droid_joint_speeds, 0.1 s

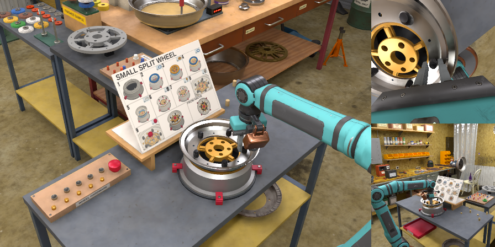R joints -9 -20 117 0 83 -155, 443 63 105, 0 0 -100, -27 -96 0, 25. Base. Camera -378 736 986, 70 -38 -60, -46 -89 2

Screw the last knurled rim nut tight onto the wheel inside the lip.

[-0.01, 0.00, 0.00, 0.00, 0.01, -0.04, 0.77, 0.000, 0.000, 0.00]
